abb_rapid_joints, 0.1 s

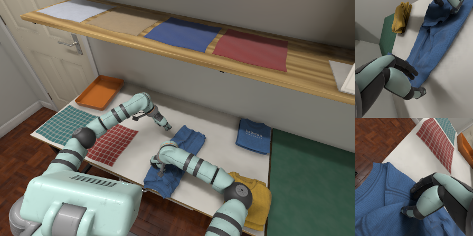R joints 94 38 -73 100 103 -78 26, 486 27 830, 0 -26 -97, 21 94 -25, 34, tips 13 15 104, 17 63 105, 3 59 105. L joints 87 40 -45 62 120 -88 -47, 680 101 898, 34 0 -94, 16 99 6, 30, tips 13 -18 104, 17 -61 105, 4 -61 105. Torso joints 145. Base. Camera 127 -168 1641, 64 22 -74, 38 -92 5
T_ROB_R: MoveAbsJ [94.4,37.7,-72.9,100.3,102.6,-78.4,26.3], vmax, fine, tool0;
T_ROB_R: g_MoveTo 33.8;
T_ROB_R: Set_thumb [13.1,15.0,104.4];
T_ROB_R: Set_index [17.4,63.5,104.9];
T_ROB_R: Set_middle [3.0,59.2,105.1];
T_ROB_L: MoveAbsJ [86.6,40.2,-45.0,62.0,119.7,-87.9,-47.0], vmax, fine, tool0;
T_ROB_L: g_MoveTo 30.2;
T_ROB_L: Set_thumb [12.6,-18.0,104.4];
T_ROB_L: Set_index [17.4,-60.6,105.0];
T_ROB_L: Set_middle [3.7,-60.8,105.5];
Set_torso [145.4];
Set_base [0.0,0.0,0.0];

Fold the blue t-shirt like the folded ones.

T_ROB_R: MoveAbsJ [94.6,37.1,-72.9,99.8,102.6,-78.5,26.3], vmax, fine, tool0;
T_ROB_R: g_MoveTo 32.7;
T_ROB_R: Set_thumb [12.9,16.8,104.3];
T_ROB_R: Set_index [17.5,61.7,104.9];
T_ROB_R: Set_middle [3.5,61.7,105.3];
T_ROB_L: g_MoveTo 30.4;
T_ROB_L: Set_thumb [12.6,-17.5,104.4];
T_ROB_L: Set_index [17.4,-61.0,105.1];
T_ROB_L: Set_middle [3.5,-61.5,105.5];
